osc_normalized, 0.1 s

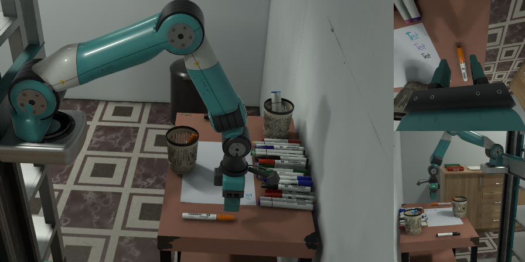R 677 -79 70, 0 0 -100, 0 -100 0, 42. Camera 619 -1067 949, -3 83 -56, 100 5 2

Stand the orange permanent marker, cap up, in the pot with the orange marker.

[0.014, -0.001, -0.060, 0.000, 0.000, 0.000, 0.11]
